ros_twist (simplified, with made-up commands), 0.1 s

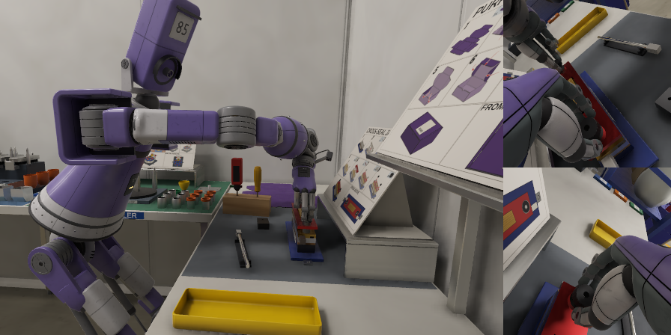R 577 -56 117, 0 0 -100, -7 -100 0, 29, tips 15 24 124, 24 68 126, 6 69 125, -10 40 66. L 577 144 117, 0 0 -100, 14 99 0, 29, tips 15 -25 124, 24 -69 125, 6 -69 126, -10 -40 66. Base. Camera 469 -887 382, -6 99 -16, 100 7 2

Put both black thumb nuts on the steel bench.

right_twist: {linear: {x: 0.000, y: 0.005, z: -0.001}, angular: {x: 0.02, y: -0.01, z: -0.93}}
right_gripper: {position: 0.021}
right_thumb: {thumb_x: 0.000, thumb_y: 0.014, thumb_z: 0.000}
right_index: {index_x: 0.000, index_y: 0.000, index_z: 0.000}
right_middle: {middle_x: 0.000, middle_y: -0.020, middle_z: 0.000}
right_ring: {ring_x: 0.000, ring_y: 0.000, ring_z: 0.000}
left_twist: {linear: {x: -0.005, y: -0.002, z: 0.003}, angular: {x: 0.00, y: 0.03, z: -0.97}}
left_gripper: {position: 0.022}
left_thumb: {thumb_x: -0.004, thumb_y: 0.012, thumb_z: 0.000}
left_index: {index_x: 0.000, index_y: 0.000, index_z: 0.000}
left_middle: {middle_x: 0.000, middle_y: 0.017, middle_z: 0.000}
left_ring: {ring_x: 0.000, ring_y: 0.000, ring_z: 0.000}
cmd_vel: {linear: {x: 0.000, y: 0.000}, angular: {z: 0.00}}
